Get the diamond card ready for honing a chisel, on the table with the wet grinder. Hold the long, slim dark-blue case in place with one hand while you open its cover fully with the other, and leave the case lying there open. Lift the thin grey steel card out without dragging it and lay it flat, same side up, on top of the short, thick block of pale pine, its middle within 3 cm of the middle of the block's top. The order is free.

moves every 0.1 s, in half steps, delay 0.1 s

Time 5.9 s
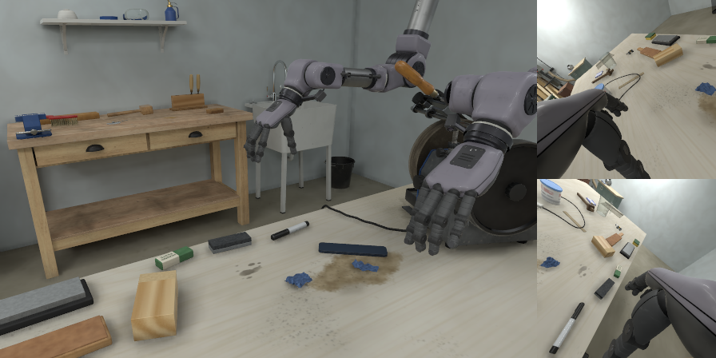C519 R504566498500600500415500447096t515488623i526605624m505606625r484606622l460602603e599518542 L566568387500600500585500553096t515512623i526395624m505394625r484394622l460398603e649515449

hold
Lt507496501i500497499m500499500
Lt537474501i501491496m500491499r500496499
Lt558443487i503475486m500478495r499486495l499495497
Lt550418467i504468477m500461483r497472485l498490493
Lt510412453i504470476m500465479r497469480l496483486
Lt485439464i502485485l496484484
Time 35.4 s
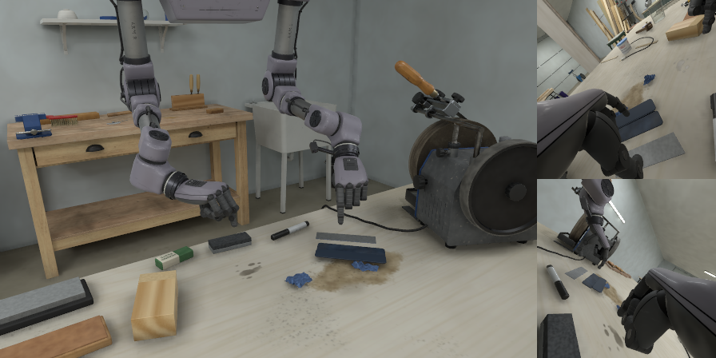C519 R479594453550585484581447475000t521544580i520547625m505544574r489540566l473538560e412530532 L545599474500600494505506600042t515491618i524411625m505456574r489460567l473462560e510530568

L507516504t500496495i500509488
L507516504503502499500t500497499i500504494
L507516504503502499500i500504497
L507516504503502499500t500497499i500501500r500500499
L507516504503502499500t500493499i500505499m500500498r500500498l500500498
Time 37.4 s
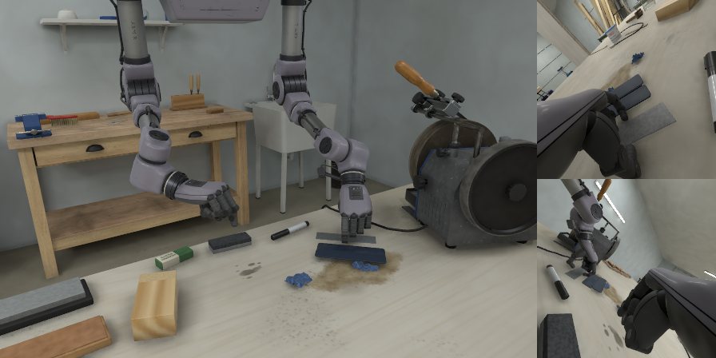C519 R479594453550585484581447475000t521544580i520547625m505544574r489540566l473538560e412530532 L549617476500600500509500600025t516482609i523427610m505456574r489460566l473462559e518532562

Lt500497500i500502500
L500504500t500493500i500505500
Lt500494500
L499502502i500505500
Lt500501500i500501500
Lt500500499i500503499m500500499r500500499l500500499
L499504502t500497499i499506498m500500497r500500497l500500497
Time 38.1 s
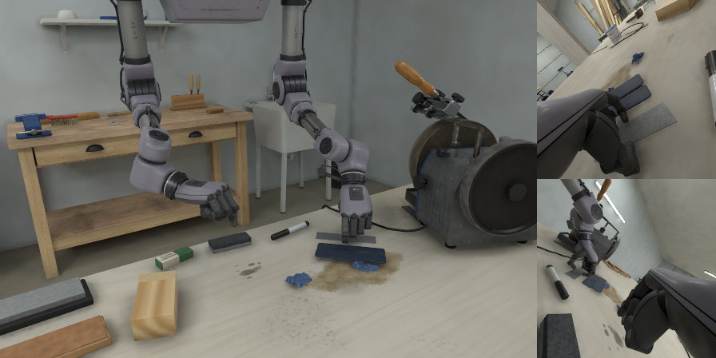C519 R479594453550585484581447475000t521544580i520547625m505544574r489540566l473538560e412530532 L549617476500600500509500600019t516477609i523430610m505456574r489460566l473462559e518532562

Lt501494498i500507497
Lm500500497r500500497l500500497
Lt501492498i500508497m500500497r500500497l500500498
Lm500500497l500500498
Lm500500497r500500497l500500498
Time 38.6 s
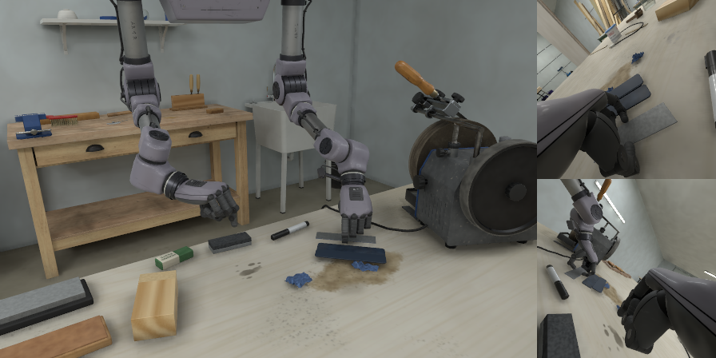C519 R479594453550585484581447475000t521544580i520547625m505544574r489540566l473538560e412530532 L549618476500600500509500600019t516478608i523431609m505456570r489460562l473462556e518532562

hold
Lm500500497r500499497l500499498
hold
Lm500500497r500499498l500499498
hold
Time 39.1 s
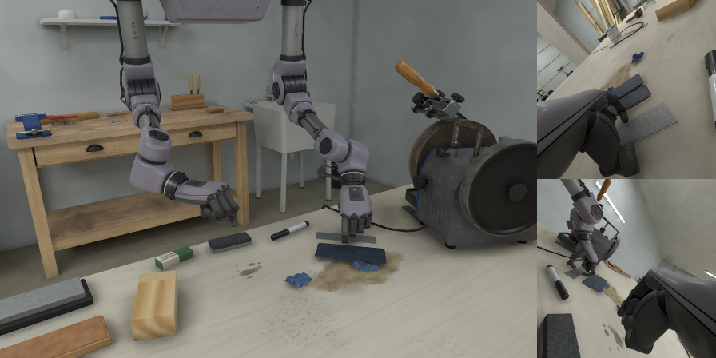C519 R479594453550585484581447475000t521544580i520547625m505544574r489540566l473538560e412530532 L549618476500600500509500600019t515478608i523431609m505456565r488459558l473461552e518532562

R498498499 Lm500499498r500499498l500499499
R490488497 L499496502
R483478494 L499488502
R478474494 L500480500
R479472492 L500474500
R479472492 L500468500
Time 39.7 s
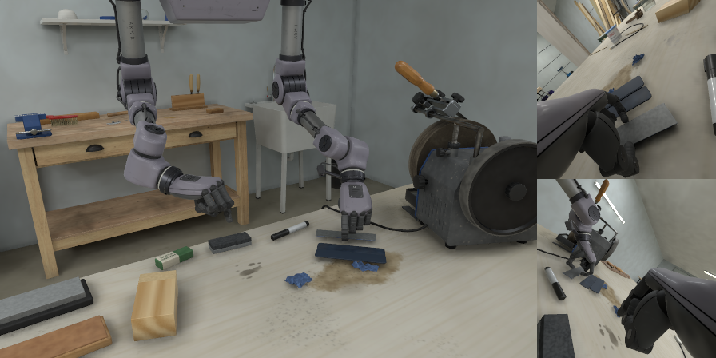C519 R475590452550585484581447475000t521544580i520547625m505544574r489540566l473538560e408529533 L549615476500600500509500600020t515478608i523431609m505455563r488458556l472461551e517532563

R479474492 L500466500
R479474492 L500466500
R479472492 L500466500
R479472492 L500466500
R481476493 L501468498
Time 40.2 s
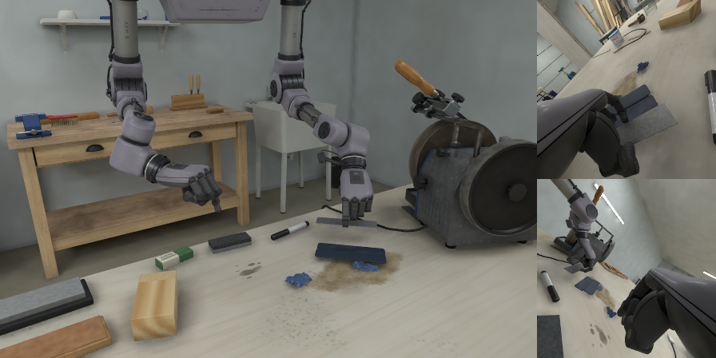C519 R470583450550585484581447475000t521544580i520547625m505544574r489540566l473538560e401528533 L549606476500600500509500600020t515478608i523431609m505455563r488458556l472461551e516531566

R489486496 L500482500
L500494500
hold
hold
B500500497
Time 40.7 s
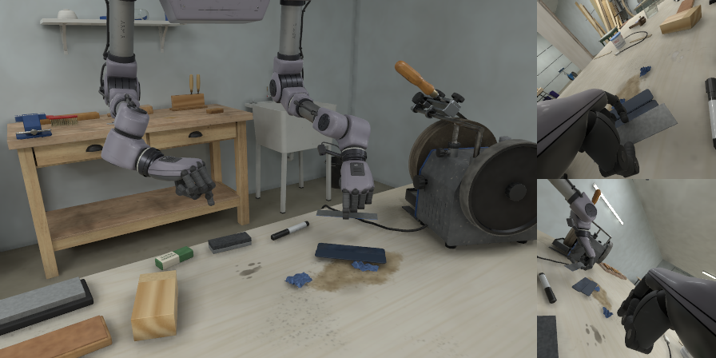C519 R467579449550585484581447475000t521544580i520547625m505544574r489540566l473538560e397528533 L549602476500600500509500600020t515478608i523431609m505455563r488458556l472461551e515531567

B501499489
B502496478
B503494466
B504492454
B505490445
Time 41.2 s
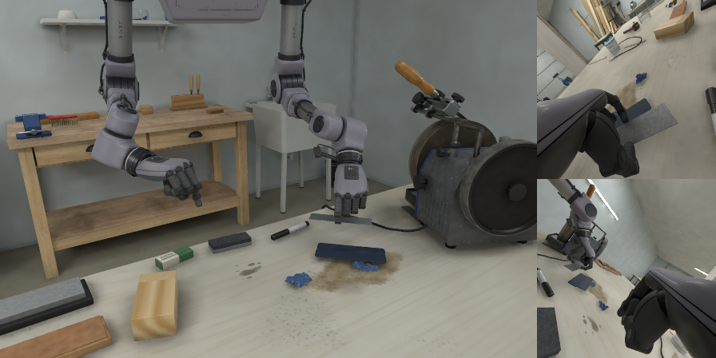C519 R458579447549585480579447468000t521544580i520547625m505544574r489540566l473538560e396528536 L543602468500600500517500599020t515478608i523431609m505455563r488458556l472461551e516531563

B505489438
B506488431
R500500500 B506487425
L498500499499500502500 B506486424
B506486422
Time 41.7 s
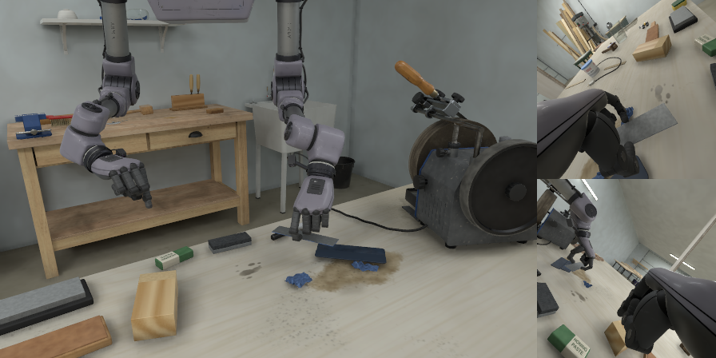C519 R430579447543585469568447449000t521544580i520547625m505544574r489540566l473538560e392528548 L517602446500600500541500591020t515478608i523431609m505455563r488458556l472461551e515531545

B506487423
B506487427
B506488431
B505490439
B505491448
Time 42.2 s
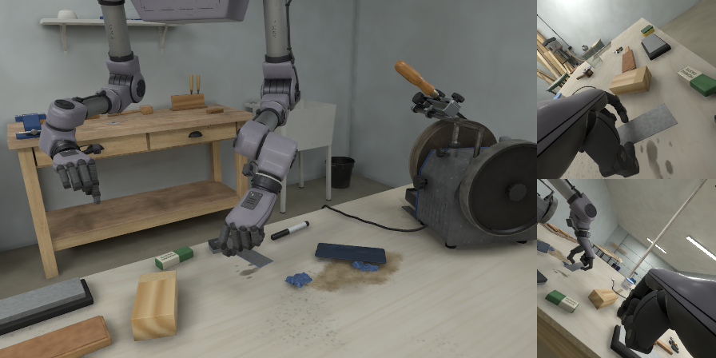C519 R400579456532585458551447433000t521544580i520547625m505544574r489540566l473538560e391528563 L483602431500600500565501576020t515478608i523431609m505455563r488458556l472461551e509531526

B504492458
B503494468
B502497479
hold
hold
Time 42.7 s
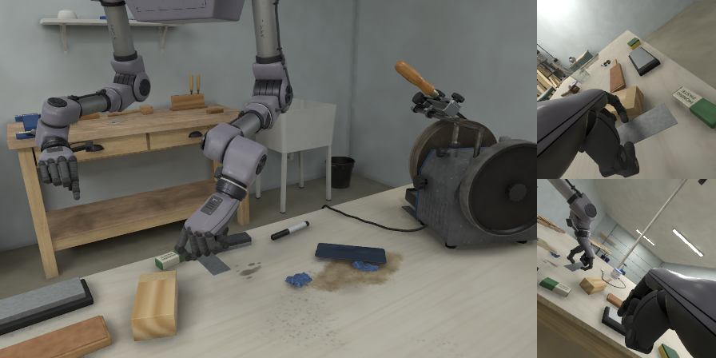C519 R387579462527585454542447427000t521544580i520547625m505544574r489540566l473538560e393528571 L467602427500600500574501567020t515478608i523431609m505455563r488458556l472461551e504531517

hold
hold
hold
L481496477500512500500
L461494456500524500500
L454490444500528500500
